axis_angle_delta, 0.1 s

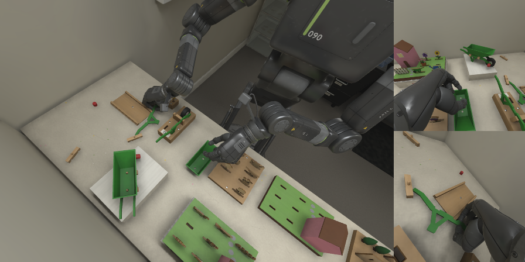R 290 -445 786, 0 0 -100, 19 -98 0, 1, tips 18 34 106, 19 57 108, 7 44 68, -10 40 61, -21 40 55. L 389 -150 917, 1 -56 -83, -100 -1 0, 13, tips 15 -27 124, 16 -67 126, 6 -43 75, -10 -40 66, -21 -39 60. Base. Camera 649 -136 1457, -47 -13 -87, -48 87 13

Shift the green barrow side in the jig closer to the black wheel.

right position: 0.0 0.0 0.5; gripper: 0.0; thumb: 0.0 0.2 -0.1; index: 0.0 -0.4 -0.2; middle: 0.0 0.0 -0.3; ring: 0.0 0.0 -0.2; little: 0.0 0.1 -0.2
left position: 0.0 0.0 0.0; thumb: 0.0 0.0 0.0; index: 0.0 0.0 0.0; middle: 0.0 0.0 0.0; ring: 0.0 0.0 0.0
base: 0.0 0.0 0.0
